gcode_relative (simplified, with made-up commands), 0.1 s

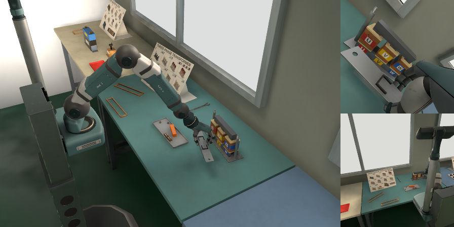R 584 -255 959, -4 -10 -99, 95 -32 0, 35, tips 16 22 124, 23 72 125, 7 72 125. Base. Camera -128 -1201 1994, 39 71 -59, 87 -49 -1

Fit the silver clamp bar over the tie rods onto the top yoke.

G91 G1 X18.6 Y3.7 Z16.8 A-0.2 B0.0 C1.5 S19.6
